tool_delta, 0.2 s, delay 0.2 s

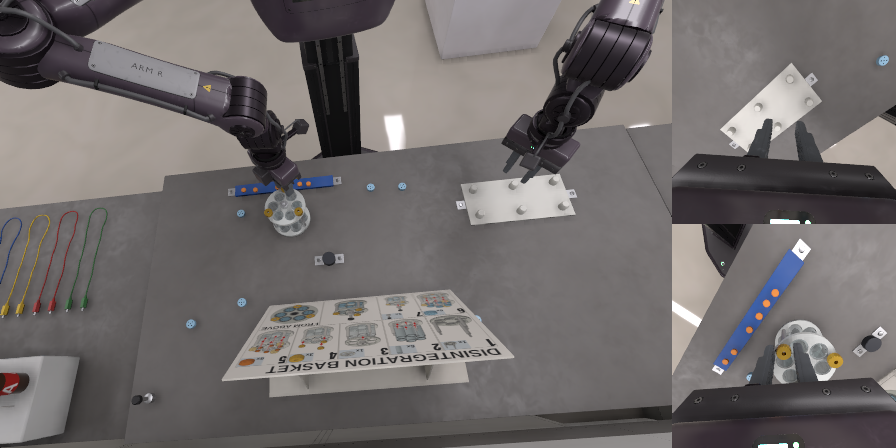R -183 688 397, 0 100 0, 73 0 -68, 25. L 328 633 377, 0 100 0, -74 0 67, 30. Base. Camera 790, -8 92 39, 100 9 0

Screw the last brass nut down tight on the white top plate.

R500500500500500472491 L500500500 B500500500
